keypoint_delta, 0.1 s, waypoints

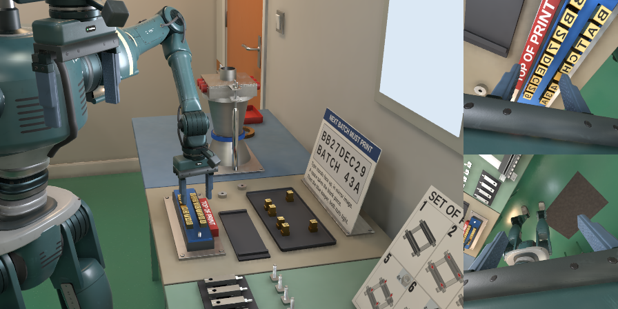R -202 229 736, 0 100 0, -46 0 -89, 110. L -92 676 1353, 0 100 1, -91 1 -42, 61. Base. Camera 749, 0 38 93, 100 0 0

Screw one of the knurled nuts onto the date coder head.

R500501500 L546500599552500477446500523 B501500500
